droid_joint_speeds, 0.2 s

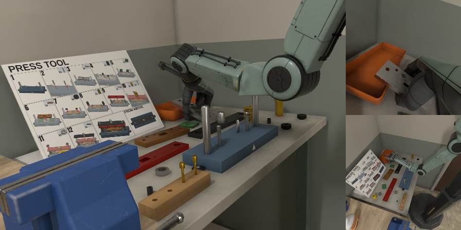R joints -40 20 84 -36 -82 88, 624 314 22, 22 22 -95, 73 -68 1, 35, tips 19 29 148, 30 87 149, 8 79 149, -14 51 68. Torso joints 688. Base. Camera -508 382 306, 97 0 -24, -2 -100 -8

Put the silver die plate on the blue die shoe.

[0.00, 0.00, 0.07, 0.00, -0.06, -0.04, 0.83, 0.000, 0.000, 0.000, 0.000, 0.000, 0.000, 0.000, 0.000, 0.000, 0.000, 0.000, 0.000, 0.000, 0.000, 0.000, 0.00]
